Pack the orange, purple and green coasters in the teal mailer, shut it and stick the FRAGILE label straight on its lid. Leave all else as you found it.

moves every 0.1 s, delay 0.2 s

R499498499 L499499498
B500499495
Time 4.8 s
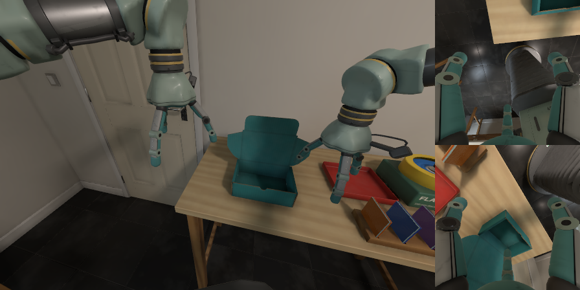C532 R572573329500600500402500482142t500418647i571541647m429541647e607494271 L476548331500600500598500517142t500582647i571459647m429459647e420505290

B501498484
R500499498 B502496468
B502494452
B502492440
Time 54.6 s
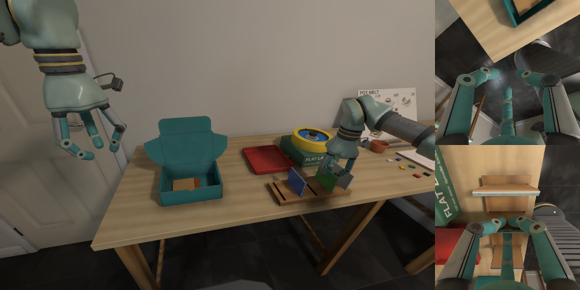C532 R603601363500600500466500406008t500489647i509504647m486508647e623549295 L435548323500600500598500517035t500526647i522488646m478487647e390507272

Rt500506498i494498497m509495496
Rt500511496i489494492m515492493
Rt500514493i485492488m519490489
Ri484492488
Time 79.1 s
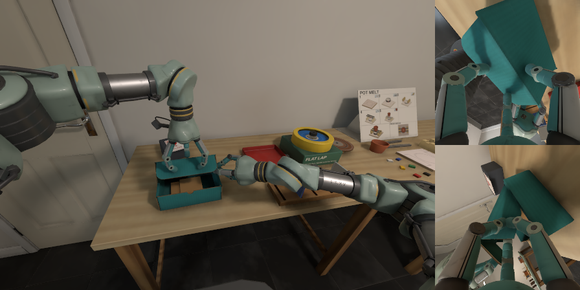C532 R500594360422535552477561424003t500491646i506500645m489507649e612576306 L475578350500600500482500598071t500543647i538478646m463478647e424520301

R499501498500499499500t500503496i494501496m513492490 L499499498500499500500i498501501
R499501496500498499500t500488500i511510501m495503496 L499499496500498500500
R498500494t500477500i522517502m482510497e500495501 L499499495
R499498492500497500500i525518503m480512498 L499499494500498499500
R498497492t500485501i519513502 L499498494i499500500
R499499492500498500500i508505500m493504500 L498500495501498500500
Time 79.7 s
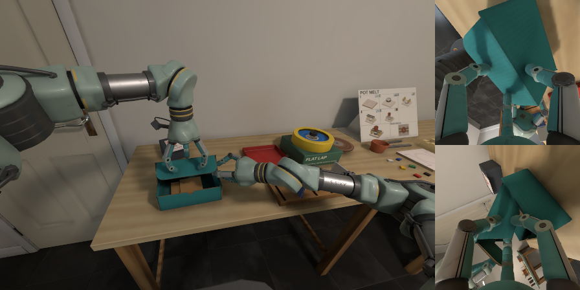C532 R500594358421536550479561424046t500470646i527515646m472516646e612576306 L475578348500600500480500598069t500543647i536479647m463478647e423520300

R500498489i502501500 L498504499504499501500
R505498485i500501500m500500501 L498509501507499501500i501499500
R514494482500499500500 L498513504508500501500
R523490482501498498500 L498513506506500501500
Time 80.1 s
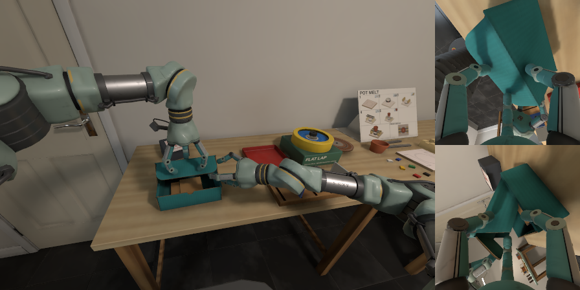C532 R500594355421536549480561423055t500465647i531517646m468518646e614575305 L475580348499600504478496598069t500543647i536479647m463478647e422520300

R528484486505494492500 L497512509502500500500i502500500
R527480490509489485500 L497512511498500499500i502501500
R521479496512485479500 L497514508499500499500
R513478499514482475500 L497516504503500501500i502502500
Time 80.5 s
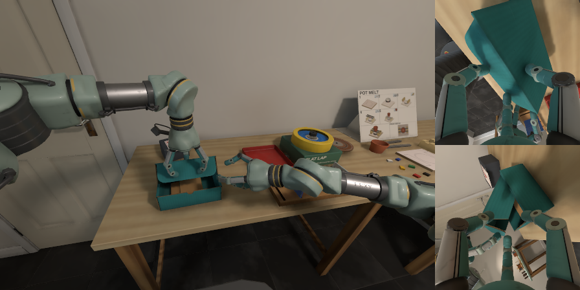C532 R509590350421540546490566426055t500465647i531518646m469518647e621567298 L474584351498600507478493597070t500543647i537477647m464477646e421523302

R509479500515480473500e494460506 L498516497509500502500t500499500m499502500
R507479500516479472500e491462508 L499516493513500503500i501503500
R507478502516481471500 L500515491515500503500m499503500
R507477505517483470500 L501513491514500502500
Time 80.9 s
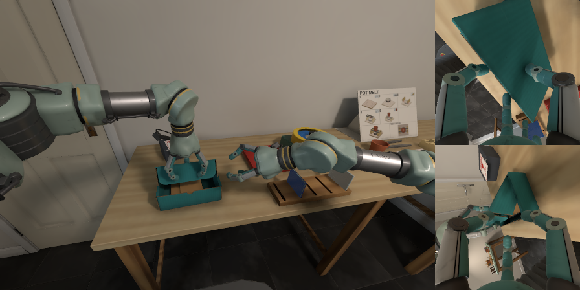C532 R515582350428559536533576444055t500465647i531518646m469518647e621552299 L474590351496598517479482596071t500543647i537477646m463477646e419525302

R507476512518487468500 L500509494509500501500i501503500
R507476518520491467500 Li501503500m499503500
R506476525521497466500
R506475530522501467500e463451513 Lt500498500i500503500
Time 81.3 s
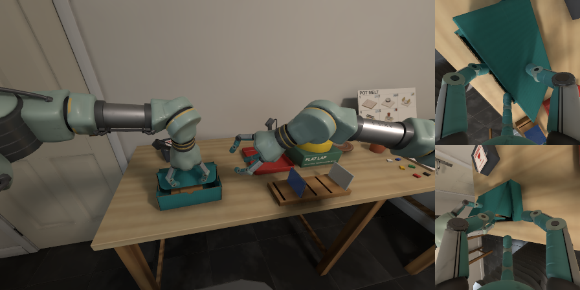C532 R518575355448575542568565468055t500465647i531518646m469518647e614539303 L475593350495596527479472594072t500544647i538478646m463478646e416525301

R505476531521503469500 Li500503500
R505478529520504473500
R504482523516504479500 Lt500497500
R503487516512503485500 Li500503500
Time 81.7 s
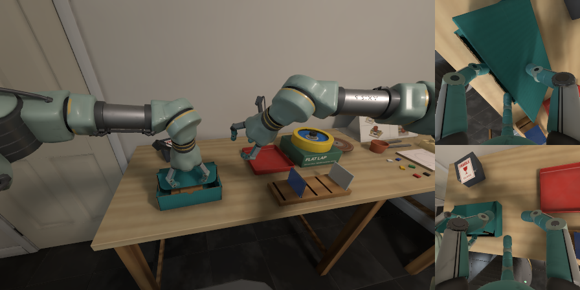C532 R521567367478575562588543479055t500465647i531518646m469518647e602523307 L475593350495596527479472594071t500544647i538478646m462479646e416525301

R502492509507502491500 Lm500502500
hold
Li500504500
Lt500496499
